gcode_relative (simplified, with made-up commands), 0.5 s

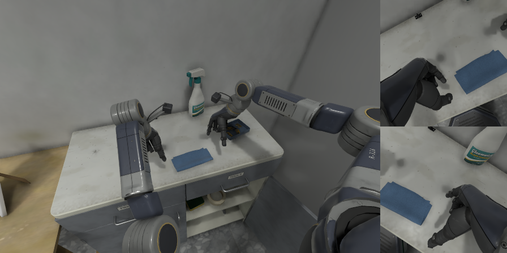R 549 -266 67, -39 25 -89, 92 14 -36, 72, tips 15 -12 123, 15 107 123, 6 44 74, -10 40 66, -22 39 59. L 524 -46 67, -40 -27 -88, -91 0 42, 15, tips 15 -26 124, 15 -68 126, 6 -44 74, -10 -41 65, -21 -40 58. Camera 114 -27 569, 71 -22 -67, -29 -96 0

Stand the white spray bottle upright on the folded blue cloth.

T1 G91 G1 X32.3 Y-6.9 Z10.6 A8.4 B-8.3 C-17.3 S72.3
T2 G91 G1 X0.1 Y88.1 Z29.3 A0.0 B0.0 C0.0 S14.5
T2 M100 (middle) 0.1 0.6 1.4
T2 M100 (ring) 0.0 1.1 0.4
T2 M100 (little) -0.2 1.1 0.7
